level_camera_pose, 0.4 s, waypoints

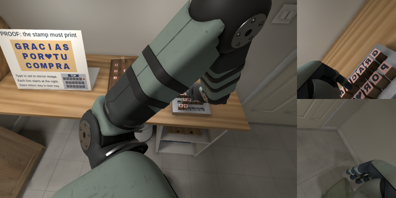R 472 378 -178, 0 100 0, 98 0 20, 81, tips 13 -10 103, 18 89 104, 3 90 105, -11 90 102. L 197 509 372, -1 100 4, -5 4 -100, 12, tips 12 -22 105, 13 -57 106, 5 -36 61, -8 -34 55. Base. Head 58 54. Camera 580, 0 81 58, 100 0 0
R618594206500600500598500520081t500500500i500500500m500500500r500500500 L549627343499600504495504400012t500500500i500500500m500500500r500500500 B500500500 E500500

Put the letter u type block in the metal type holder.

R618594205 L541621351499600504498504400012 E499500
